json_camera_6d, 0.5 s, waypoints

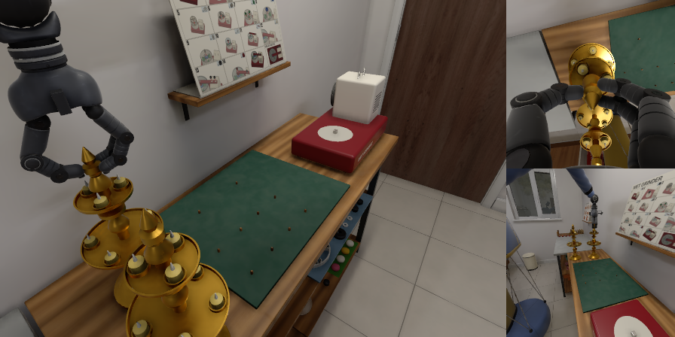R -280 5 476, 4 82 57, 79 -37 48, 19, tips 0 -21 158, 15 19 159, -15 21 160. Base. Camera 1373, -5 -82 -57
{"arm": {"position": [-0.280, 0.005, 0.476], "rotation": [-0.606, -0.433, 0.668, 0.795, -0.371, 0.480], "gripper": 0.019, "thumb": [0.000, -0.021, 0.158], "index": [0.015, 0.019, 0.159], "middle": [-0.015, 0.021, 0.160]}, "base": [0.000, 0.000, 0.000]}

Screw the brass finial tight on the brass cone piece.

{"arm": {"position": [-0.280, 0.005, 0.477], "rotation": [0.360, -0.542, 0.760, 0.932, 0.169, -0.321], "gripper": 0.004, "thumb": [0.000, -0.018, 0.156], "index": [0.015, 0.016, 0.158], "middle": [-0.015, 0.017, 0.158]}, "base": [0.000, 0.000, 0.000]}
